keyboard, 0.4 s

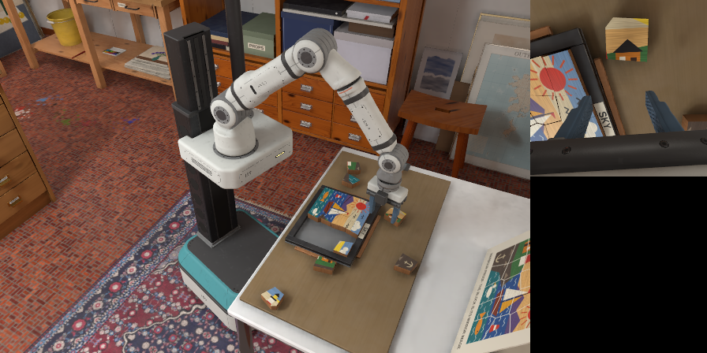R 330 999 973, 0 100 0, 77 0 -64, 65. Base. Camera 1078, -3 65 76, 100 4 0

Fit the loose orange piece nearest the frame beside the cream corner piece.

> d45 f8 w33 e2
